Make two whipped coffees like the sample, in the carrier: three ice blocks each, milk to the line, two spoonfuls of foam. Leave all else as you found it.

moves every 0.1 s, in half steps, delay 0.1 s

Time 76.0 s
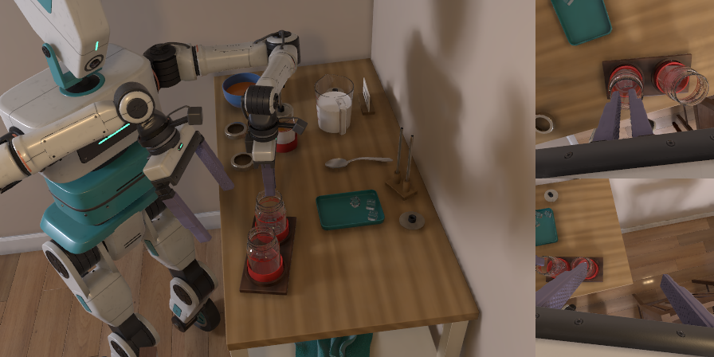C543 R458700449541591489474500404128e362654429 L481750515500600500494500400015e493696587

L584514536500478500500
L590530537500476500500
L588542537500476500500
L586548537502476500500
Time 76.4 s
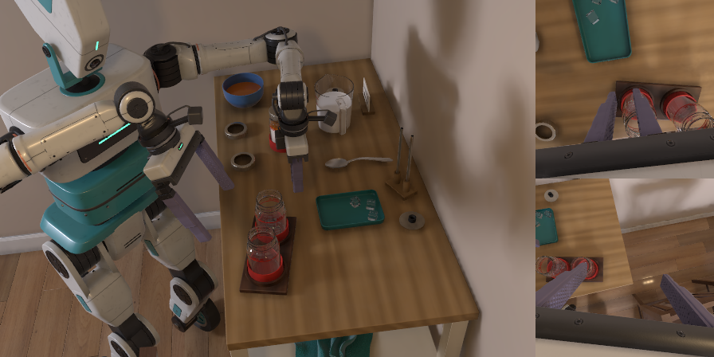C543 R458700449541590489474500404128e362654429 L499755522499600500510500401029e492698595

L586548535500476498500
L588548535500476498500
L586548535500476498500e499506506
L586548535500476498500
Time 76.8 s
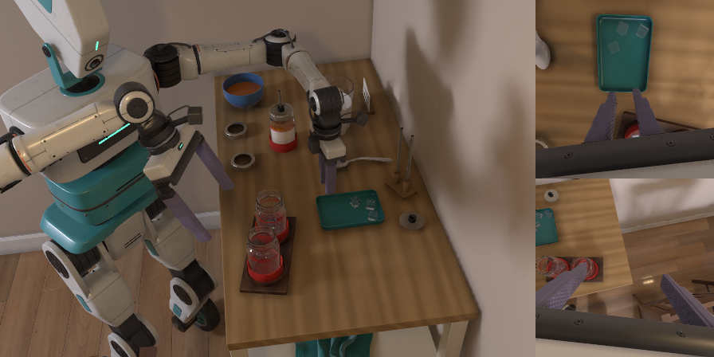C543 R458700449541590489474500404128e362654429 L518765530499600500529500404029e491701600

L582544532500478498500
L561536524500484498500
L540524516500490498500
L521510506500494498500
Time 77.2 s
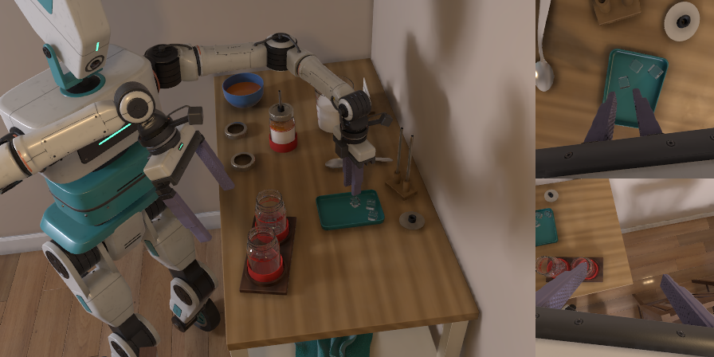C543 R458700449541591489474500404128e362655429 L534774537499600500542500409029e491703599

L506502501
hold
hold
L500510500500498500500
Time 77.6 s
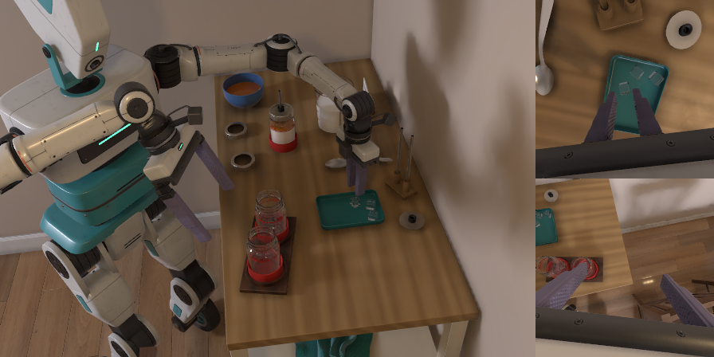C543 R458700449541591489474500404128e362655429 L535775537500600500544500410029e491704598

L498524500502496500500
L498540500502494500500
L498550500500492500500
L498546500500494500500
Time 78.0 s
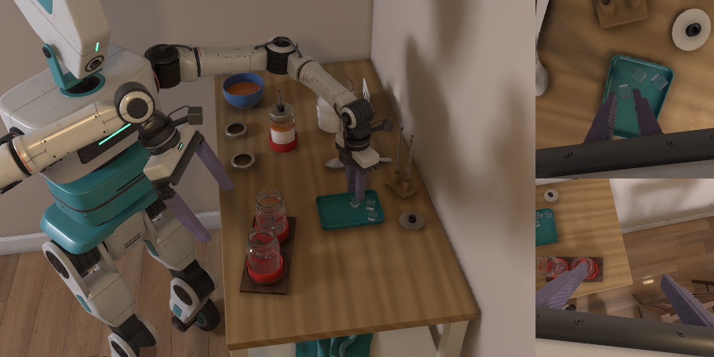C543 R458700449541591489474500404128e362655429 L535782537500600501547501412029e491706597

L500530500
L500514500
hold
hold
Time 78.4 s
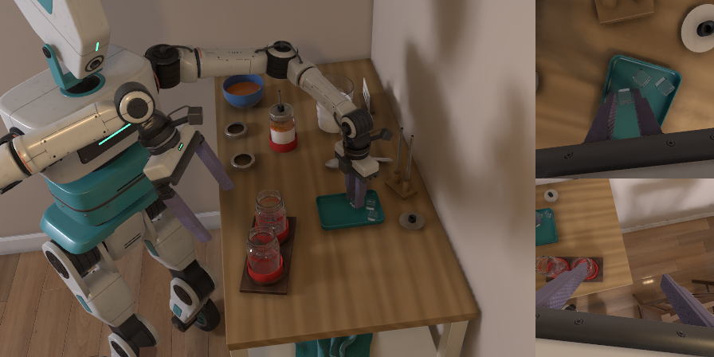C543 R458700449541591489474500404128e362655429 L535787538500600501549501413029e491708597

L500500500500500500471
hold
hold
hold
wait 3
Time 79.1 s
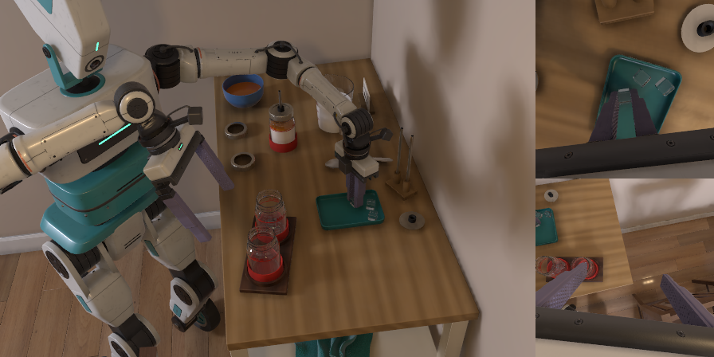C543 R458700449541591489474500404128e362655429 L535787538500600501549501413021e491708597

hold
L500482500
L498462498498500500500
L484446486498502500500
L467438471500504500500
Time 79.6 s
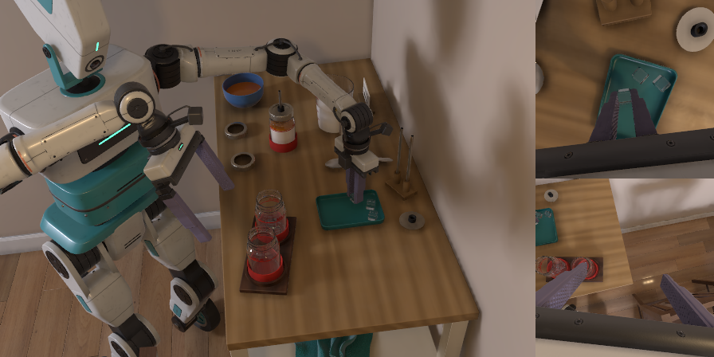C543 R458700449541591489474500404128e362655429 L535782537500600500549500413021e491707598

L451442457500508500500
L440452448500510502500
L434458442500510502500
L431460439500510502500
